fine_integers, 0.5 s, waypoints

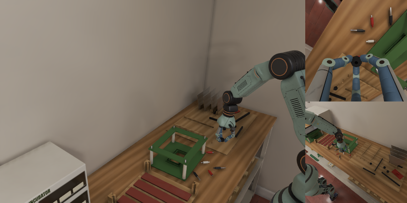R 419 -188 972, 4 5 -100, 98 19 5, 21, tips 0 -18 146, 17 10 146, -16 10 146. Base. Camera 70 955 1739, 53 -73 -44, -80 -60 2
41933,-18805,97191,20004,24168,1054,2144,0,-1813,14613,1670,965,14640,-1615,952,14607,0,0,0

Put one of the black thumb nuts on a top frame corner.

42171,-12407,97191,11470,28888,890,647,0,-723,14094,234,187,13894,-311,192,13894,-1,25,0
